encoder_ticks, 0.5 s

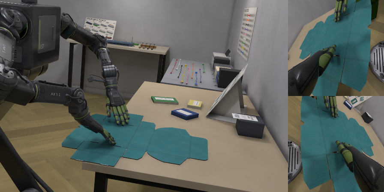R joints 47 58 -85 121 42 -48 25, 343 -160 761, -9 -9 -99, 67 73 -13, 31, tips 56 104 74, 27 144 97, 5 156 98, -18 145 98, -39 121 88. L joints 48 63 -86 121 45 -45 21, 344 186 764, -8 11 -99, -66 74 13, 30, tips 56 -104 74, 27 -143 98, 6 -154 101, -17 -147 96, -39 -119 90. Torso joints 419. Base. Camera 681 -1288 1293, -12 96 -26, 98 15 11
2580,2712,1086,3425,2521,1507,2334,31,56,104,74,27,144,97,5,156,98,-18,145,98,-39,121,88,2598,2759,1073,3426,2557,1537,2286,30,56,-104,74,27,-143,98,6,-154,101,-17,-147,96,-39,-119,90,419,0,0,2048

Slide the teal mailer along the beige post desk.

2590,2703,1075,3415,2554,1483,2313,15,56,104,74,27,143,97,7,138,116,-18,145,97,-40,122,86,2601,2754,1067,3425,2568,1514,2284,14,55,-103,75,27,-144,96,7,-143,112,-18,-146,96,-40,-123,85,419,0,0,2048
